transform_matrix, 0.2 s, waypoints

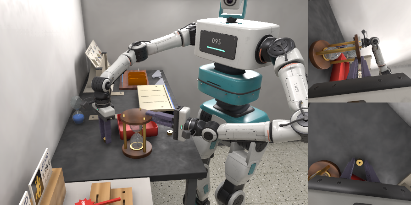R 603 -182 17, 0 0 -100, 2 -100 0, 38. L 471 -25 162, 45 -89 0, 0 0 100, 10. Base. Camera 977 748 645, -51 -75 -42, -83 56 0
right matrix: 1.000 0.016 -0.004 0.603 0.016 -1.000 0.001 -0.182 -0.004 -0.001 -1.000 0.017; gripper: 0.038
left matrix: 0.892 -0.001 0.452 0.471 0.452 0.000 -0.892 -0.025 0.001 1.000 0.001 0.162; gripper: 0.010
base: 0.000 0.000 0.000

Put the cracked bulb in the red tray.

right matrix: 1.000 0.017 -0.004 0.603 0.017 -1.000 0.001 -0.182 -0.004 -0.002 -1.000 0.031
left matrix: 0.896 -0.001 0.445 0.472 0.445 0.000 -0.896 -0.027 0.001 1.000 0.001 0.169; gripper: 0.001
